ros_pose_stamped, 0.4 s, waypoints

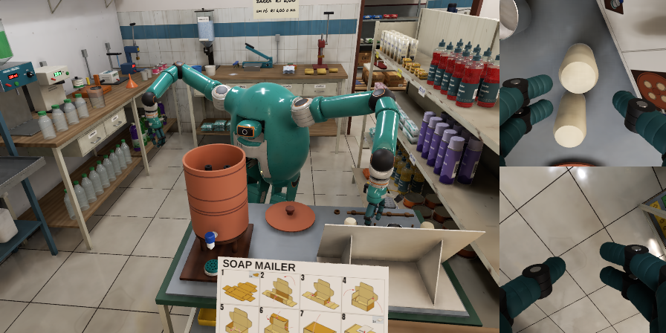R 307 -474 980, 0 0 -100, 2 100 0, 28, tips 0 -23 145, 12 22 146, -12 22 147. L 283 645 943, 0 -1 -100, 100 -1 0, 50, tips 0 34 146, 12 -33 147, -12 -33 147. Base. Camera 1266 884 1666, -70 -54 -47, -60 80 -4
right_pose: {position: {x: 0.3074, y: -0.4739, z: 0.9797}, orientation: {x: -0.009, y: -1.000, z: 0.002, w: 0.002}}
right_gripper: {position: 0.0279}
right_thumb: {thumb_x: 0.0000, thumb_y: -0.0230, thumb_z: 0.1451}
right_index: {index_x: 0.0115, index_y: 0.0221, index_z: 0.1464}
right_middle: {middle_x: -0.0115, middle_y: 0.0219, middle_z: 0.1467}
left_pose: {position: {x: 0.2835, y: 0.6447, z: 0.9433}, orientation: {x: 0.711, y: 0.703, z: -0.002, w: 0.003}}
left_gripper: {position: 0.0495}
left_thumb: {thumb_x: 0.0000, thumb_y: 0.0338, thumb_z: 0.1455}
left_index: {index_x: 0.0115, index_y: -0.0327, index_z: 0.1469}
left_middle: {middle_x: -0.0115, middle_y: -0.0328, middle_z: 0.1466}
base: {forward: 0.0000, left: 0.0000, turn_left: 0.000}

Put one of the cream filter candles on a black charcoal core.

right_pose: {position: {x: 0.3075, y: -0.4736, z: 0.9797}, orientation: {x: -0.009, y: -1.000, z: 0.002, w: 0.002}}
right_gripper: {position: 0.0282}
right_thumb: {thumb_x: 0.0000, thumb_y: -0.0232, thumb_z: 0.1450}
right_index: {index_x: 0.0115, index_y: 0.0222, index_z: 0.1464}
right_middle: {middle_x: -0.0115, middle_y: 0.0223, middle_z: 0.1467}
left_pose: {position: {x: 0.2801, y: 0.6477, z: 0.9011}, orientation: {x: 0.707, y: 0.707, z: 0.001, w: 0.009}}
left_thumb: {thumb_x: 0.0000, thumb_y: 0.0336, thumb_z: 0.1455}
left_index: {index_x: 0.0115, index_y: -0.0329, index_z: 0.1461}
left_middle: {middle_x: -0.0115, middle_y: -0.0334, middle_z: 0.1464}
